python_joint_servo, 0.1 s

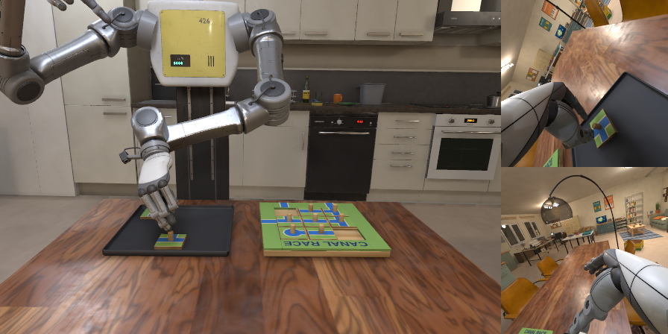R joints 39 44 3 120 -120 81 -112, 594 -151 493, 22 75 -62, 98 -18 13, 104, tips 9 -10 133, 25 112 135, 7 113 135, -11 113 131. L joints 53 13 -80 77 10 -87 75, 666 -2 55, 8 38 -92, -100 4 -7, 10, tips 15 -32 134, 17 -69 135, 7 -47 80, -11 -44 72. Torso joints 794. Camera 1333 140 351, -97 5 -25, 5 100 1
right.servo_j([0.689, 0.767, 0.053, 2.089, -2.086, 1.406, -1.952])
right.gripper.move(0.104)
right.move_thumb(0.009, -0.010, 0.133)
right.move_index(0.025, 0.112, 0.135)
right.move_middle(0.007, 0.113, 0.135)
right.move_ring(-0.011, 0.113, 0.131)
left.servo_j([0.926, 0.222, -1.389, 1.350, 0.168, -1.520, 1.301])
left.gripper.move(0.010)
left.move_thumb(0.015, -0.032, 0.134)
left.move_index(0.017, -0.069, 0.135)
left.move_middle(0.007, -0.047, 0.080)
left.move_ring(-0.011, -0.044, 0.072)
torso.move(0.794)

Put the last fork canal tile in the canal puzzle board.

left.servo_j([0.916, 0.212, -1.397, 1.320, 0.158, -1.498, 1.308])
left.move_thumb(0.016, -0.032, 0.134)
left.move_index(0.016, -0.069, 0.135)
left.move_middle(0.007, -0.047, 0.079)
